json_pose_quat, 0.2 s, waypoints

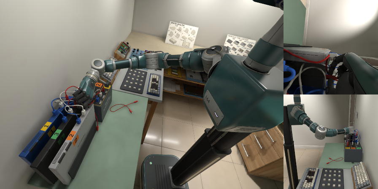R 658 -83 224, 68 50 -53, -48 86 20, 0, tips 15 34 107, 22 55 109, 6 45 63, -10 43 56, -22 42 51. Base. Camera 440 329 716, -14 -72 -68, -99 4 16
{"arm": {"position": [0.658, -0.083, 0.224], "rotation": [0.439, -0.172, 0.857, 0.206], "gripper": 0.000, "thumb": [0.015, 0.034, 0.107], "index": [0.022, 0.055, 0.109], "middle": [0.006, 0.045, 0.063], "ring": [-0.010, 0.043, 0.056], "little": [-0.022, 0.042, 0.051]}, "base": [0.000, 0.000, 0.000]}

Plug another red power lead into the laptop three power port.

{"arm": {"position": [0.648, -0.089, 0.230], "rotation": [0.438, -0.172, 0.858, 0.205], "gripper": 0.005, "thumb": [0.015, 0.031, 0.107], "index": [0.019, 0.059, 0.108], "ring": [-0.011, 0.043, 0.056], "little": [-0.021, 0.041, 0.052]}, "base": [0.000, 0.000, 0.001]}
